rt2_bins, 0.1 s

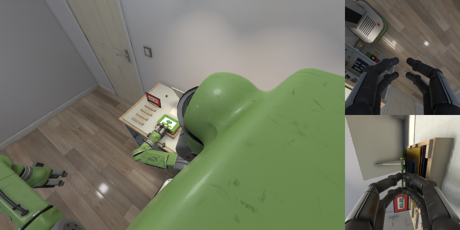R 358 -361 96, 5 -98 -18, -2 18 -98, 0, tips 18 -6 146, 18 7 146, -18 7 146, -18 -7 146. L 543 200 208, 0 0 -100, 73 68 0, 15, tips 19 16 146, 18 -15 146, -18 -16 147, -18 16 147. Base. Head -54 54. Camera 75 -59 818, 34 -47 -81, -81 -58 0

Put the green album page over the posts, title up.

0 128 129 128 133 128 128 255 128 127 128 128 129 128 128 129 128 128 128 128 128 128 128 128 128 128 224 128 128 128 128 128 128 128 128 128 128 128 128 128 128 128 128 128
